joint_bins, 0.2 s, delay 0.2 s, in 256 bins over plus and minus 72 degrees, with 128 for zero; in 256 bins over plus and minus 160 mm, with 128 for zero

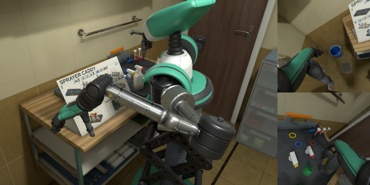R joints 116 115 -99 129 52 -101 85, 314 -539 194, 0 1 -100, 23 -97 -1, 51, tips 15 14 124, 24 80 125, 6 80 125, -10 40 66, -22 39 60. L joints 91 130 -62 133 105 -67 7, 301 438 282, -1 0 -100, -100 0 1, 96, tips 15 12 123, 21 -106 124, 4 -106 125, -12 -107 122, -28 -104 102. Torso joints 241. Base. Camera -43 959 797, 21 -83 -52, -96 -27 4

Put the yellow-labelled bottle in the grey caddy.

129 138 128 126 125 127 125 137 128 128 128 128 128 128 128 128 128 128 128 128 128 128 128 128 128 128 128 128 128 128 255 128 128 128 128 128 128 128 128 128 128 128 128 128 128 128 128 128 128 128
